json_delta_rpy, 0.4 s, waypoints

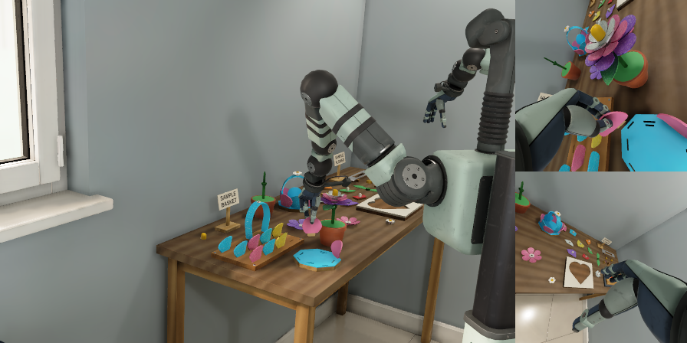R 535 -172 390, 0 0 -100, 100 0 0, 81, tips 13 -10 103, 18 89 104, 3 90 105, -11 90 102. L 444 276 108, -17 1 -99, -98 5 17, 0, tips 12 -34 104, 21 -44 105, 5 -45 105, -9 -36 47. Base. Camera -1032 910 653, 93 -29 -24, -28 -96 5

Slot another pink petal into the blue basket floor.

{"right": {"position": {"x": 0.2, "y": 1.3, "z": 0.1}}, "left": {"position": {"x": -0.4, "y": -0.6, "z": -34.5}, "rotation": {"roll": -0.4, "pitch": 0.0, "yaw": 1.9}, "thumb": {"thumb_x": 2.1, "thumb_y": -12.9, "thumb_z": -5.0}, "index": {"index_x": -2.1, "index_y": 6.6, "index_z": -2.8}, "middle": {"middle_x": 0.0, "middle_y": 5.4, "middle_z": -2.8}, "ring": {"ring_x": 0.0, "ring_y": 0.4, "ring_z": 0.3}}, "base": {"forward": -0.2, "left": 0.0, "turn_left": 0.0}}
